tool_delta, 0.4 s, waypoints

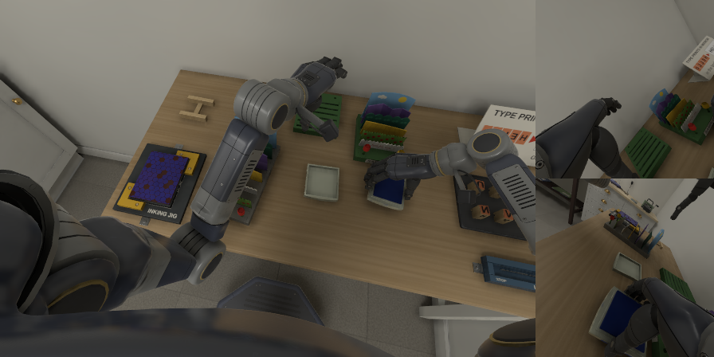R 317 626 297, -6 100 -7, -94 -3 33, 89, tips 15 -8 124, 21 95 126, 4 96 125, -12 96 121, -28 91 108. L 125 435 428, 29 89 35, -55 45 -70, 96, tips 15 24 116, 21 -118 117, 4 -119 119, -12 -119 114, -28 -114 95. Base. Head 12 62. Camera 658, 0 88 47, 100 0 0

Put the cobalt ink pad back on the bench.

R500500515500500500485t499516503i500488501m500495500r501498500l500500500 L499499499499499500500t501500500i500500500m500500500r500500500l500498498 B500500500
